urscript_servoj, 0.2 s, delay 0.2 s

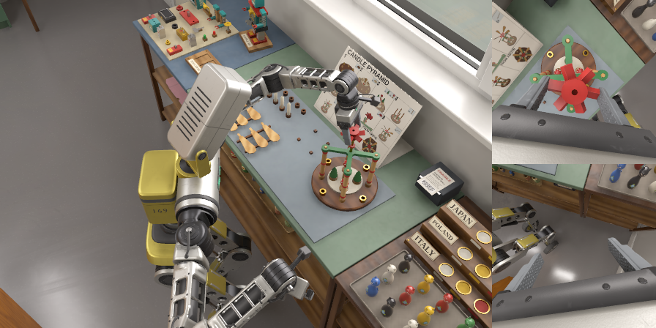R joints 100 95 -70 124 116 -97 -24, 304 -335 290, 17 30 -94, 86 -50 0, 110. L joints 97 37 -71 77 88 -99 11, 552 196 306, 22 -13 -97, -50 -87 1, 80. Torso joints 361. Base. Camera 225 -881 1508, -2 62 -78, 100 -1 -4
servoj([1.7461, 1.6615, -1.2221, 2.1707, 2.0308, -1.6935, -0.4263]) # right
rq_move(0) # right
servoj([1.6973, 0.6395, -1.2446, 1.3516, 1.5382, -1.7307, 0.1996]) # left
rq_move(70) # left
set_torso([0.361])
set_base([0.000, 0.000, 0.0000])

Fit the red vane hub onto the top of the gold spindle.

servoj([1.7470, 1.6605, -1.2216, 2.1702, 2.0313, -1.6946, -0.4261]) # right
servoj([1.6889, 0.6373, -1.2484, 1.3348, 1.5260, -1.7173, 0.1826]) # left
rq_move(93) # left
set_base([0.000, 0.000, 0.0003])
